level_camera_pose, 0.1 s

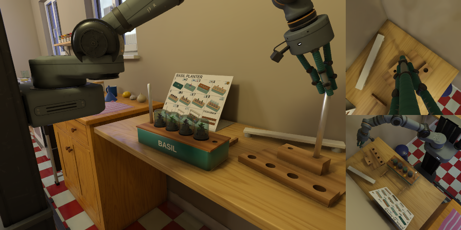R 444 99 574, 51 86 4, 50 -25 -83, 17. Base. Camera 370, -1 28 96, 100 2 0
R611525394551586504550475417017 B500500500

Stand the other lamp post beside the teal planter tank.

R611518394551586504550475417013
